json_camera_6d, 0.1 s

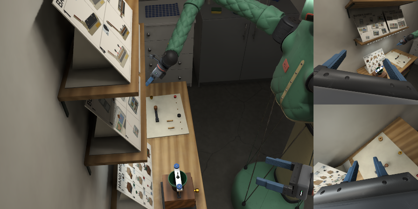R -48 -133 1806, -59 60 55, 29 -47 83, 44. L 325 198 916, -86 -19 47, 51 -35 79, 110. Base. Camera 1495, -5 -70 -72
{"right": {"position": [-0.048, -0.133, 1.806], "rotation": [-0.755, -0.648, -0.101, 0.294, -0.473, 0.830], "gripper": 0.044}, "left": {"position": [0.325, 0.198, 0.916], "rotation": [-0.012, -0.918, -0.397, 0.509, -0.347, 0.788], "gripper": 0.110}, "base": [0.000, 0.000, 0.000]}

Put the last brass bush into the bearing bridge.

{"right": {"position": [-0.048, -0.140, 1.851], "rotation": [-0.751, -0.633, -0.188, 0.223, -0.511, 0.830], "gripper": 0.044}, "left": {"position": [0.325, 0.200, 0.916], "rotation": [-0.012, -0.917, -0.398, 0.509, -0.348, 0.787], "gripper": 0.110}, "base": [0.000, 0.000, -0.001]}
